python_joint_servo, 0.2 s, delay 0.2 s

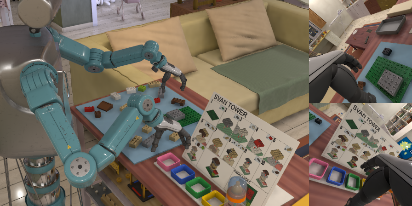R joints 26 51 -13 124 42 -87 33, 467 -321 989, 0 0 -100, 100 0 0, 96, tips 15 -12 123, 21 106 124, 4 106 125. L joints 54 17 -37 81 20 -81 32, 626 161 947, 0 0 -100, -100 0 0, 73, tips 15 -3 124, 21 -91 125, 4 -91 125. Torso joints 338. Base. Camera 114 -1454 1852, 22 84 -50, 97 -25 1
right.servo_j([0.449, 0.898, -0.222, 2.158, 0.727, -1.524, 0.580])
right.gripper.move(0.096)
right.move_thumb(0.015, -0.012, 0.123)
right.move_index(0.021, 0.106, 0.124)
right.move_middle(0.004, 0.106, 0.125)
left.servo_j([0.945, 0.294, -0.649, 1.413, 0.357, -1.407, 0.557])
left.gripper.move(0.073)
left.move_thumb(0.015, -0.003, 0.124)
left.move_index(0.021, -0.091, 0.125)
left.move_middle(0.004, -0.091, 0.125)
torso.move(0.338)
base.move(0.000, 0.000, 0.000)

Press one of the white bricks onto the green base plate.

right.servo_j([0.451, 0.897, -0.224, 2.159, 0.726, -1.526, 0.580])
left.servo_j([0.944, 0.294, -0.648, 1.411, 0.357, -1.405, 0.558])
left.move_thumb(0.015, -0.002, 0.124)
base.move(0.000, 0.000, 0.018)
